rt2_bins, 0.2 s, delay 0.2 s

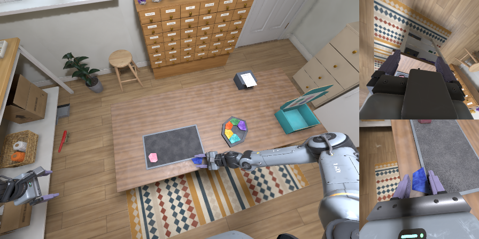R 306 -148 889, 24 75 -62, 96 -10 25, 47. L 338 525 1094, 10 -5 -99, 95 31 8, 94. Head -13 66. Camera 218 -14 1757, 40 -9 -91, -23 -97 0

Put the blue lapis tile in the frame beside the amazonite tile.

0 128 128 130 128 128 128 173 128 128 128 128 128 128 0 128 128
